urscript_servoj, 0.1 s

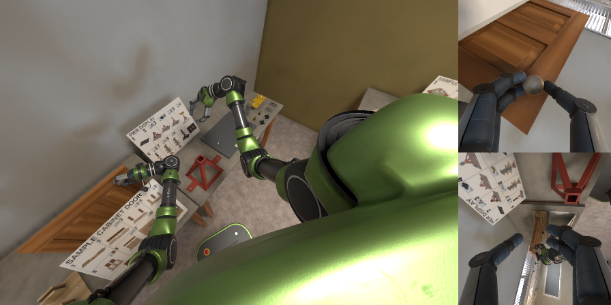R joints 11 30 88 54 -79 167, 675 -161 372, -1 63 -77, -91 -33 -27, 36, tips 0 -27 146, 12 26 146, -12 26 147. L joints -23 13 76 -107 -108 -76, 553 270 287, 27 89 -37, -19 43 88, 23, tips 0 21 145, 12 -21 147, -12 -17 146. Torso joints 730. Base. Camera 94 -34 960, 45 -25 -86, -48 -88 0
servoj([0.1944, 0.5166, 1.5316, 0.9473, -1.3785, 2.9069]) # right
rq_move(182) # right
set_thumb([0.000, -0.027, 0.146]) # right
set_index([0.012, 0.026, 0.146]) # right
set_middle([-0.012, 0.026, 0.147]) # right
servoj([-0.3986, 0.2183, 1.3318, -1.8613, -1.8763, -1.3308]) # left
rq_move(209) # left
set_thumb([0.000, 0.021, 0.145]) # left
set_index([0.012, -0.021, 0.147]) # left
set_middle([-0.012, -0.017, 0.146]) # left
set_torso([0.730])
set_base([0.000, 0.000, 0.0000])

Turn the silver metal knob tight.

rq_move(183) # right
servoj([-0.3944, 0.2094, 1.3741, -1.8167, -1.8756, -1.3153]) # left
rq_move(202) # left
set_thumb([0.000, 0.023, 0.145]) # left
set_index([0.012, -0.024, 0.147]) # left
set_middle([-0.012, -0.020, 0.146]) # left
set_base([0.000, 0.000, 0.0001])
